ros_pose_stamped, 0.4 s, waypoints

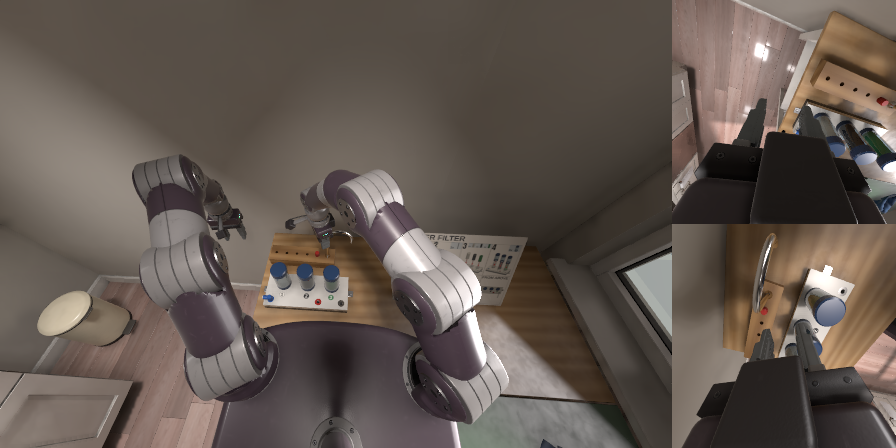R 449 80 245, 2 -5 -100, -88 -47 0, 34. L 463 402 223, 0 0 -100, 16 -99 0, 48. Base. Camera 17 7 938, 59 4 -81, 7 -100 0
right_pose: {position: {x: 0.4490, y: 0.0804, z: 0.2450}, orientation: {x: 0.856, y: -0.516, z: 0.024, w: 0.017}}
right_gripper: {position: 0.0339}
left_pose: {position: {x: 0.4634, y: 0.4019, z: 0.2233}, orientation: {x: -0.997, y: -0.081, z: -0.001, w: 0.001}}
left_gripper: {position: 0.0483}
base: {forward: 0.0000, left: 0.0000, turn_left: 0.000}

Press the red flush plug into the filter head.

right_pose: {position: {x: 0.4917, y: 0.1209, z: 0.1908}, orientation: {x: 0.886, y: -0.451, z: 0.098, w: 0.044}}
left_pose: {position: {x: 0.4632, y: 0.4020, z: 0.2233}, orientation: {x: -0.997, y: -0.081, z: -0.001, w: 0.001}}
base: {forward: 0.0002, left: 0.0000, turn_left: 0.000}
